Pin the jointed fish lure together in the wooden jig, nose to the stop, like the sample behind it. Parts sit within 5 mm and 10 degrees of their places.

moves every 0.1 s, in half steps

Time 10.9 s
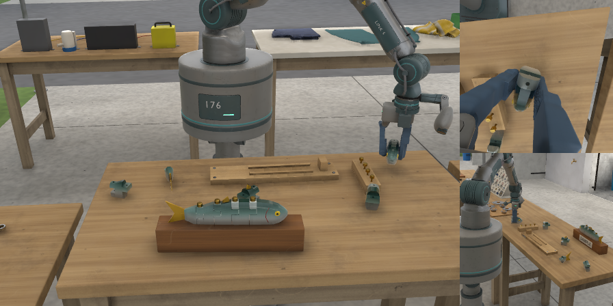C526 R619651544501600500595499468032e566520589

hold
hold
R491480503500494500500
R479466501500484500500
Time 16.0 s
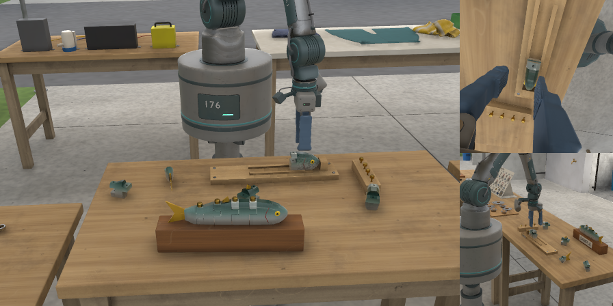C526 R550635539501600500509500600050e527489584

R574470421501588501500
R581494414501598501500
R581506414500602500500
R580506416497602500500
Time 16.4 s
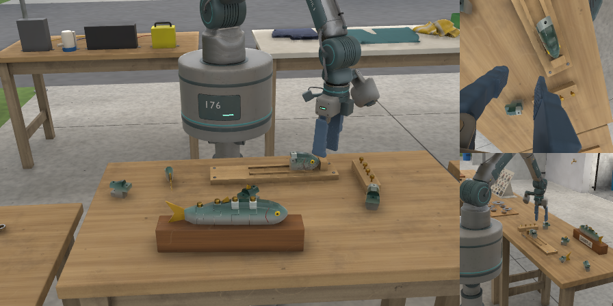C526 R567634520500600501572499570050e534498579

R580504416497602500500
R581506414497602500500
R580506413497600500500
R576510420496594498500
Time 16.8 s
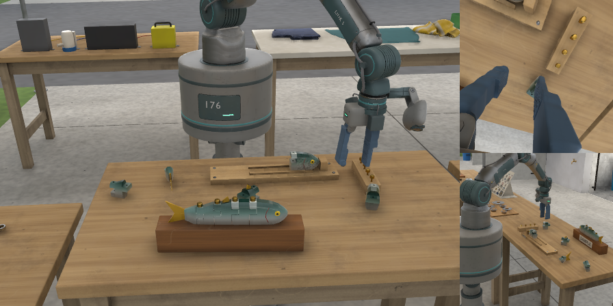C526 R582635504499600501599501513050e542516571

R561518436497576497500
R542528457497554497500
R520530478499528499500
R506526494
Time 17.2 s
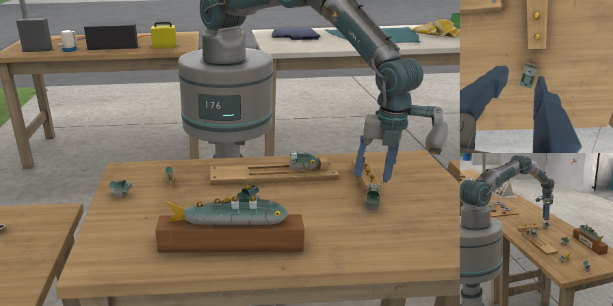C526 R592641494500600501596501471050e547533566

R499514501
hold
hold
hold
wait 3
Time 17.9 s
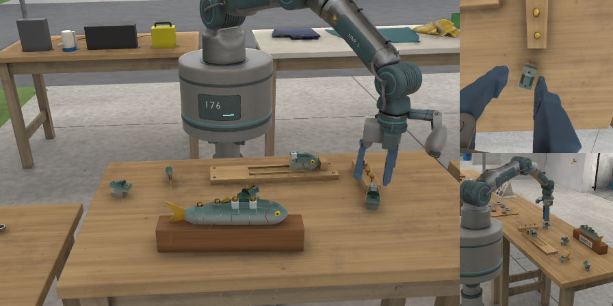C526 R592643494500600500596500472050e547535566

R496510501
R497526500
R497544500
R499550501
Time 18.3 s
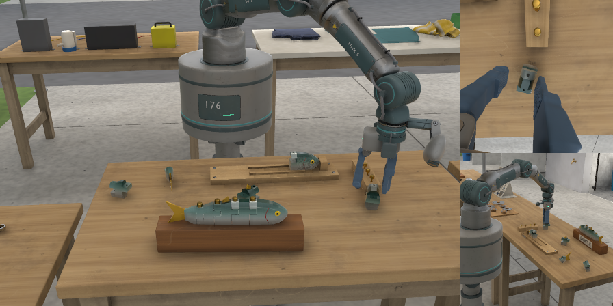C526 R592650493500600501596500472050e547539565

R497548503
R498540504
R498526504
R497512503497500500500
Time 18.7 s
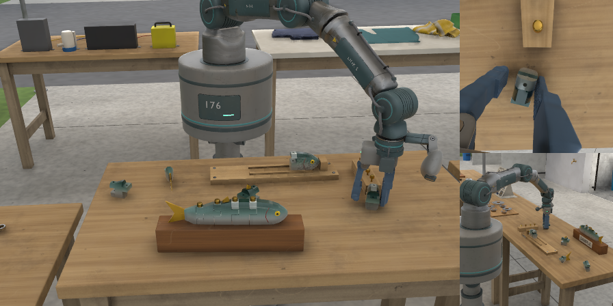C526 R592658493500600500596500472050e548546564

R497504503
hold
hold
R499496501500500500475
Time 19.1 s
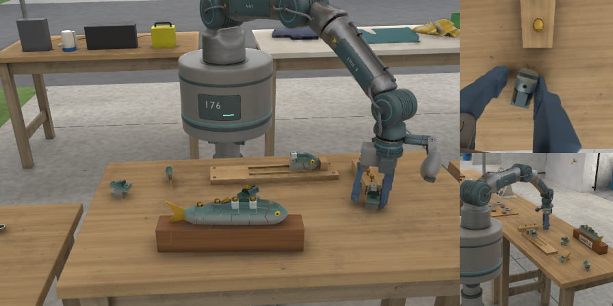C526 R592658493500600500596500472050e548546564

hold
hold
hold
hold
hold
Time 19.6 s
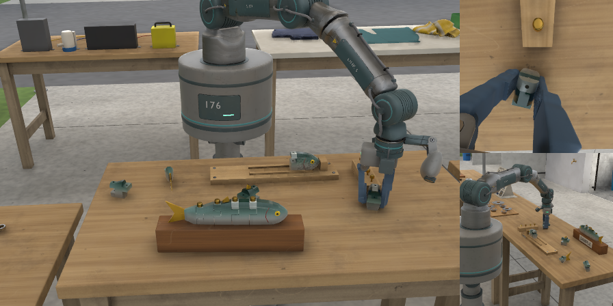C526 R592658493500600500596500472031e548546564

R498494504
R498490504
R497482503
R497474503
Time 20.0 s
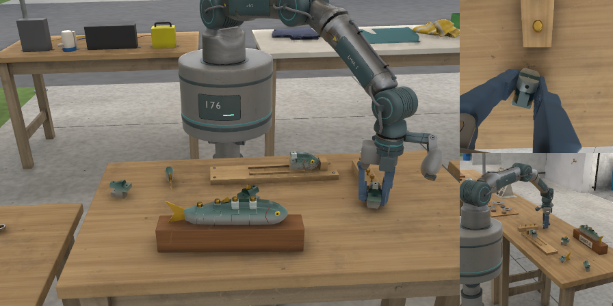C526 R592656493500600500596500472031e548545564

R497468503
R498468504
R498474504
R497486503
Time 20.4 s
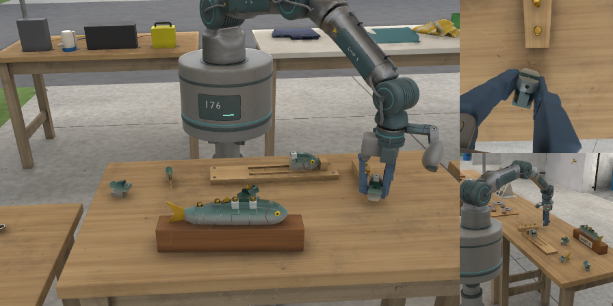C526 R592652494500600500596500472031e548541565

hold
R497496503
hold
R498494504
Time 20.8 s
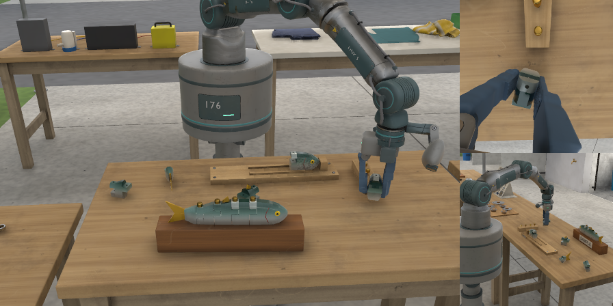C526 R592651493500600500596500472031e548540565

R488488511500492500500
R474478522500478500500
R445468541500456500500
R421466559500434500500
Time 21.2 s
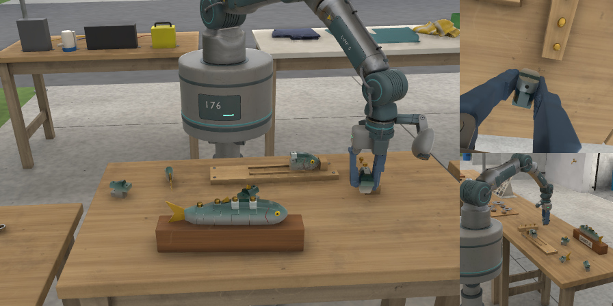C526 R584647499500600499600500494031e545530567

R403464573501418499500
R398464581503410500500
R396466582501408501500
R396466582501408501500
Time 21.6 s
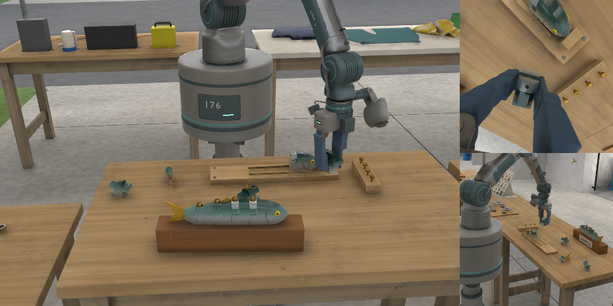C526 R564640515501600499583500556031e535507573

R393466582503408503500
R393466582503408503500
R395470581501410501500
R398478578501412501500
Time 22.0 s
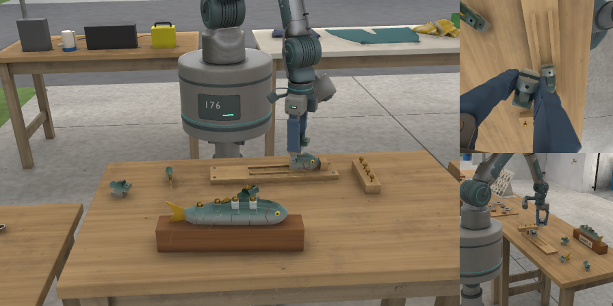C526 R542634532501600499531501595031e523491580

R411508569501422501500
R429540553501438501500
R460568530501466501500
R486574511
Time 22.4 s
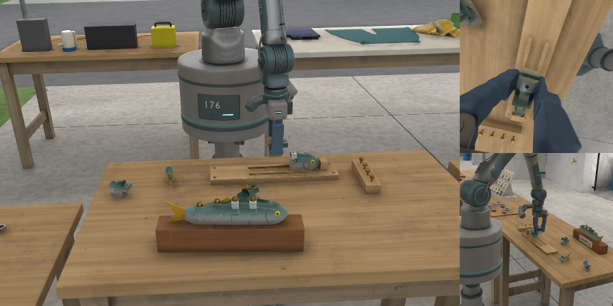C526 R530644541501600500495500600031e517490579

R499558501
R501534501499500501500
R498512504
hold
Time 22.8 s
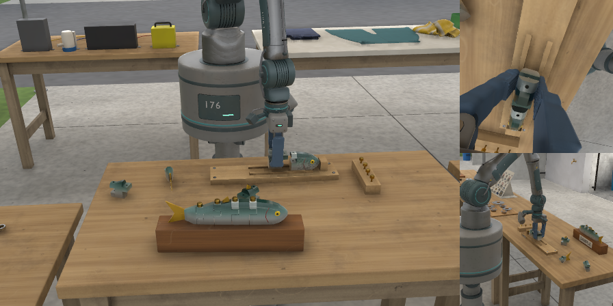C526 R530651541500600499495501600031e520497574

R499498501
hold
R499498501
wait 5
R503504503
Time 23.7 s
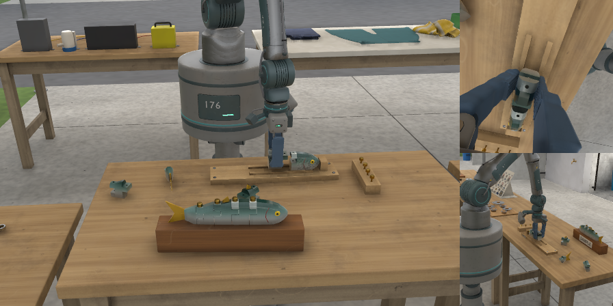C526 R530651541500600500495500600031e520497573

R507512502
R508516500
R507512502
R506504503
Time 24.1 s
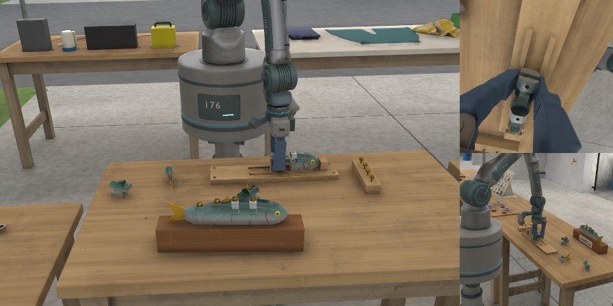C526 R532654541500600499495501600031e521499572

R506502503
R510502502
R514500503
R515500505
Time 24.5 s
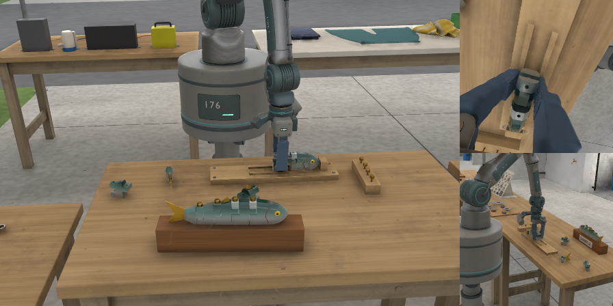C526 R534654541500600499495501600031e523499572

R513498505
R508498503
R506498503
hold
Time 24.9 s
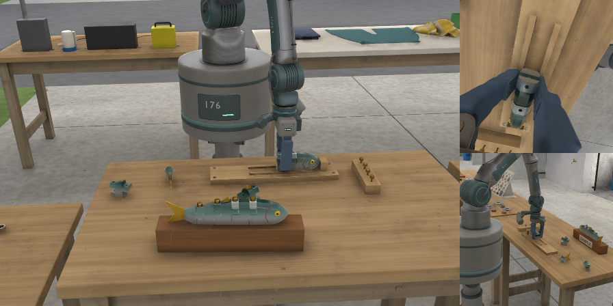C526 R536654541500600499495501600031e524500573

hold
hold
R497498503500500500514
hold
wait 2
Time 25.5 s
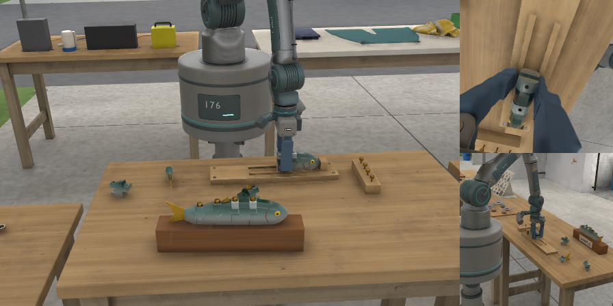C526 R536654541500600499495501600044e524500573

hold
hold
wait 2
R500482506
R498462507
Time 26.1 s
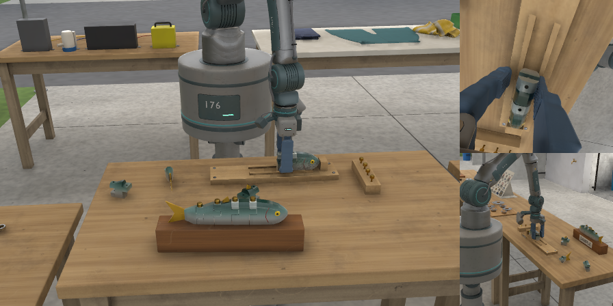C526 R536654541500600500495500600045e524499574

R497428506500504500500
R494404494500512500504
R485408473500544500500
R473432451500576500500
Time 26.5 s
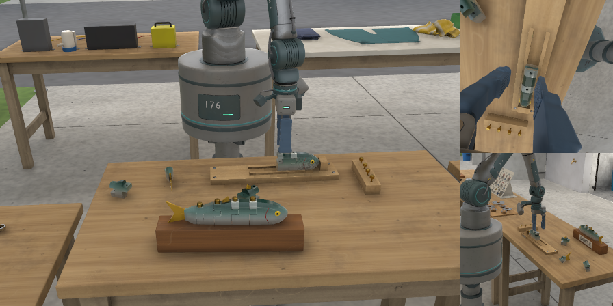C526 R535636540500600499509501600049e520487582

R466466436501596499500
R468490431500602500500
R468502434500602500500
R468500434499602501500
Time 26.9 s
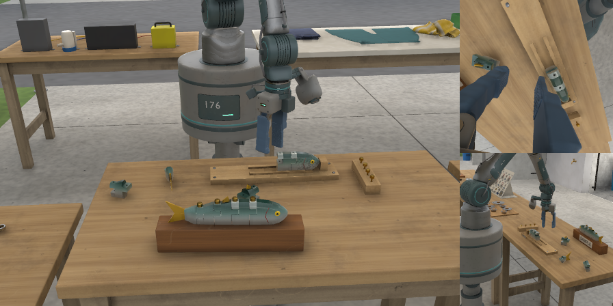C526 R529633525500600500572500569049e514489578

R465500434500602500500
R466500433500602500500
R466500433499602501500
R468500434499600501500
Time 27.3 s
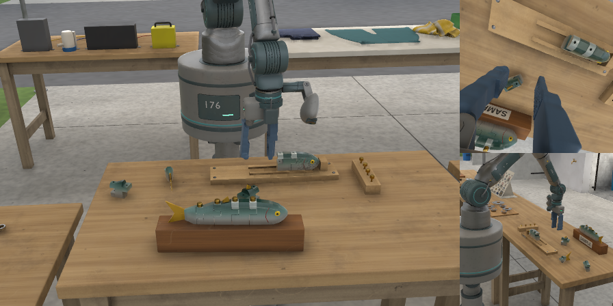C526 R522633511500600501600500502049e510496572

R466500436497600500500
R469504438497596500500
R474514450499580501500
R481524463499558501500
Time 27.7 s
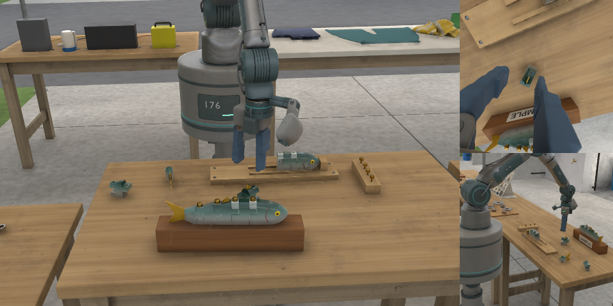C526 R516635498500600501579500439049e506503565

R488528481497530500500
R496524496497510500500
R500514503
hold
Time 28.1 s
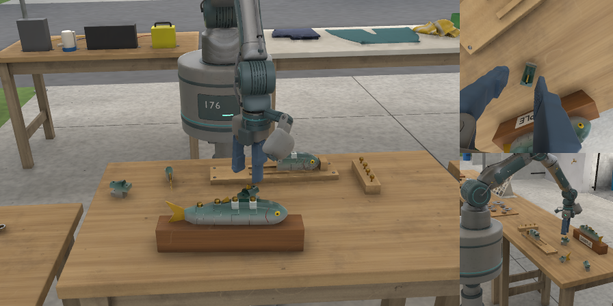C526 R514640495500600500570500429049e506508563

hold
hold
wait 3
R497512503
R497528503
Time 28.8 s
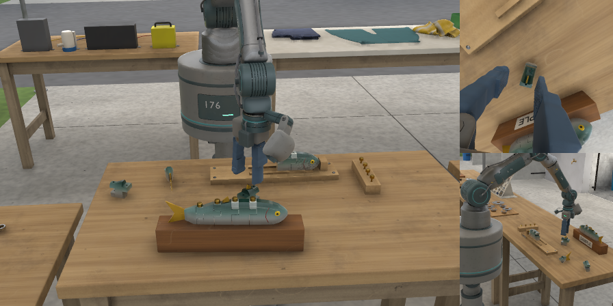C526 R514642495500600500570500429049e506508562

R497550503
R499560501
R498558504
R499546501500500500500
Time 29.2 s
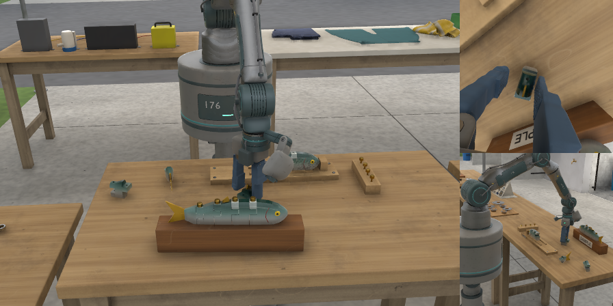C526 R514654495500600500570500429049e506516558

R500530503
R499516501
R499504501
hold
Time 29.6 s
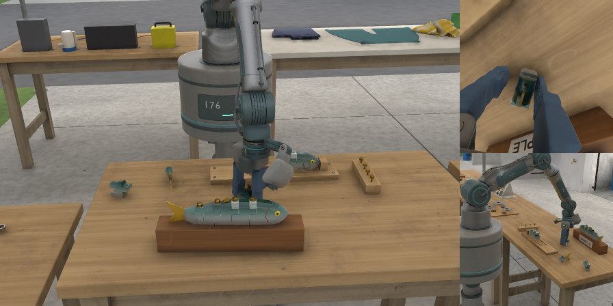C526 R514658495500600500570500429049e507520556

R500498503500500500474
hold
hold
R497496503
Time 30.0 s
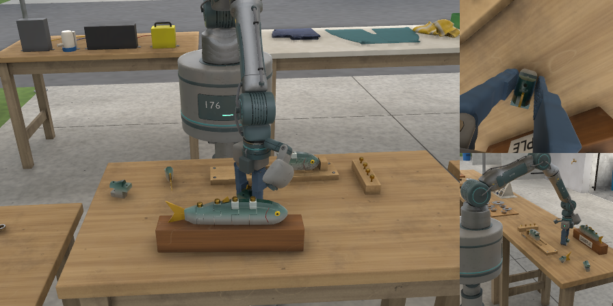C526 R514658495500600500570500429029e507520556

hold
hold
R499496501
R499490501
R499484501
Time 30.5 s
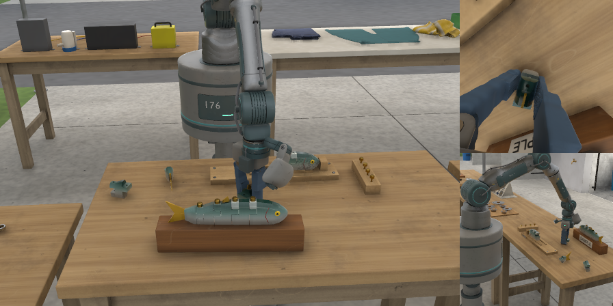C526 R514657495500600500570500429029e507520557

R500474503
R500468503
R498470504
R497476503
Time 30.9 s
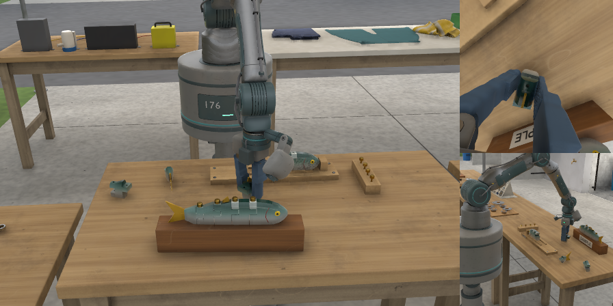C526 R514652496500600500570500429029e506516558

hold
hold
hold
hold
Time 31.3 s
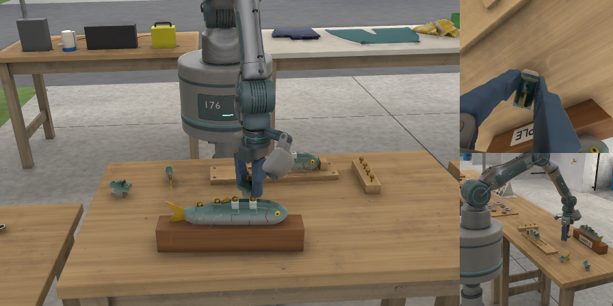C526 R514651495500600500570500429029e506515559

R500488511500490500500
R501482521500474500500
R503480535499448499500
R504482551500424500500
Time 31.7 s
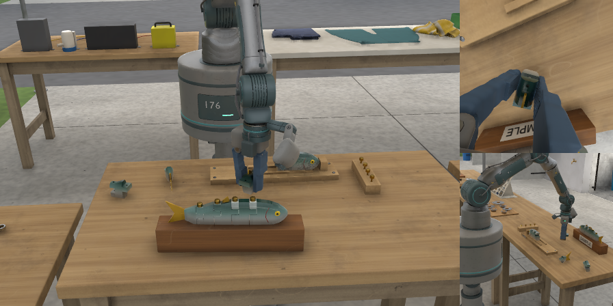C526 R515649500500600500587500450029e507511561

R507484562500410500500
R508486567501402499500
R507488568501400499500
R507488568501400499500
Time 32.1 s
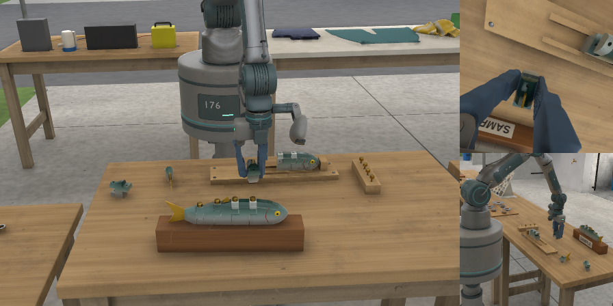C526 R517646514500600499598500519029e508503566

R507488568501400499500
R507488568503400500500
R508486567501400501500
R508488567500400500500
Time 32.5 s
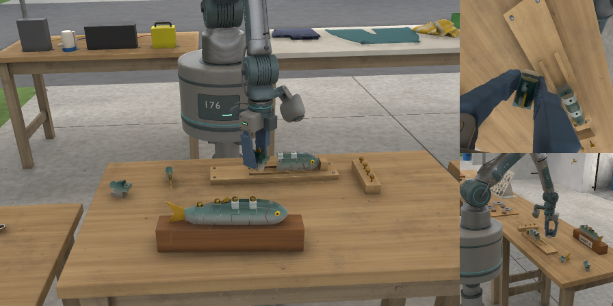C526 R519644528500600500561500579029e510496571

R508490567501400499500
R505494564501406499500
R504512551501424499500
R503530535500446500500
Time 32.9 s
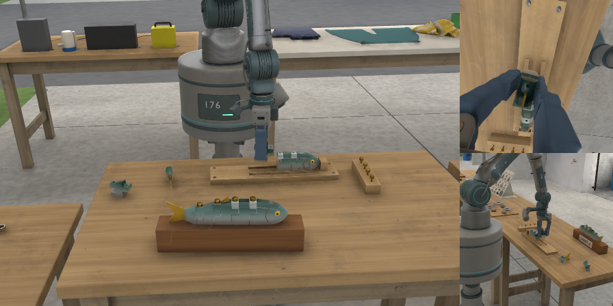C526 R520645539501600500504500600029e512492575

R501536518501472501500
R498528507
R497514503
hold
